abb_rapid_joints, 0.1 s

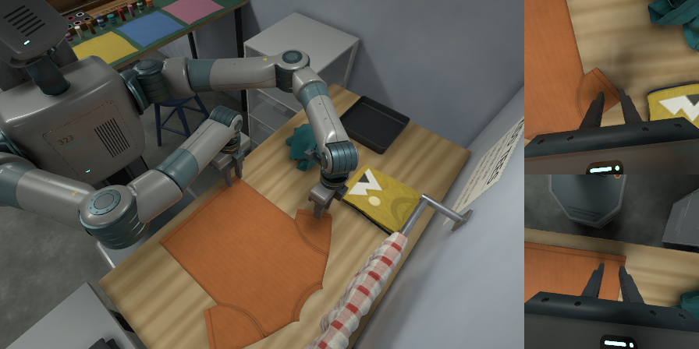R joints 98 -19 -92 88 -82 86 -77, 399 263 829, 0 0 -100, -6 100 0, 35. L joints 98 49 -99 84 95 -88 38, 676 380 825, 0 0 -100, -6 100 0, 35. Torso joints 538. Base. Camera 844 -40 1608, -41 40 -82, 70 71 0
T_ROB_R: MoveAbsJ [98.3,-18.9,-91.6,88.2,-82.0,86.1,-76.8], vmax, fine, tool0;
T_ROB_R: g_MoveTo 35.1;
T_ROB_L: MoveAbsJ [98.5,48.7,-98.6,83.5,95.3,-88.2,37.9], vmax, fine, tool0;
T_ROB_L: g_MoveTo 35.1;
Set_torso [537.9];
Set_base [0.0,0.0,0.0];

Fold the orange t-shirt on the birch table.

T_ROB_R: MoveAbsJ [96.2,-20.5,-93.7,86.8,-84.0,84.3,-76.6], vmax, fine, tool0;
T_ROB_L: MoveAbsJ [97.1,48.0,-99.8,83.0,94.6,-85.7,38.1], vmax, fine, tool0;
